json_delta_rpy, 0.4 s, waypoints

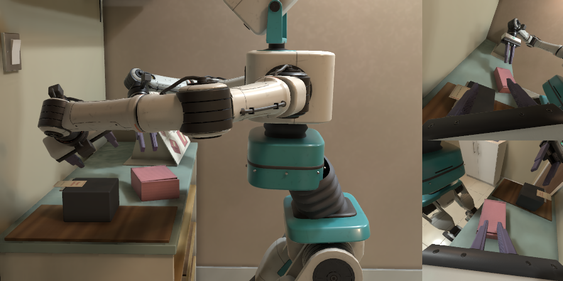R 432 -93 117, -30 64 -71, 90 43 0, 26. L 490 196 161, 4 -89 -45, -82 -29 50, 82. Base. Camera 104 1290 412, 10 -98 -19, -99 -10 1

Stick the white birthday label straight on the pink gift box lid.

{"right": {"position": {"x": 0.3, "y": 0.0, "z": 0.0}, "rotation": {"roll": 0.0, "pitch": 0.1, "yaw": 0.0}, "grip": 0.00}, "left": {"position": {"x": 63.1, "y": 28.1, "z": -18.0}, "rotation": {"roll": -16.0, "pitch": 4.0, "yaw": 0.1}}}
